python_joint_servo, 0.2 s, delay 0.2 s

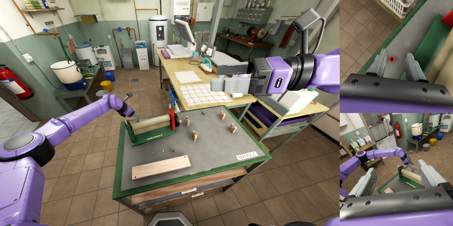R joints 146 84 77 127 124 52 -24, 401 -149 1369, 46 85 -25, 87 -48 -5, 94. L joints 90 37 78 64 96 58 -46, 701 190 957, 36 -41 -84, -77 -64 -1, 44. Torso joints 782. Base. Camera 133 -5 1502, 72 -4 -69, -6 -100 0
right.servo_j([2.555, 1.469, 1.338, 2.215, 2.167, 0.914, -0.424])
right.gripper.move(0.094)
left.servo_j([1.570, 0.646, 1.363, 1.119, 1.672, 1.005, -0.803])
left.gripper.move(0.044)
torso.move(0.782)
base.move(0.000, 0.000, 0.000)

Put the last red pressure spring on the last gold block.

right.servo_j([2.555, 1.469, 1.338, 2.215, 2.169, 0.913, -0.425])
left.servo_j([1.498, 0.592, 1.380, 1.008, 1.726, 1.030, -0.978])
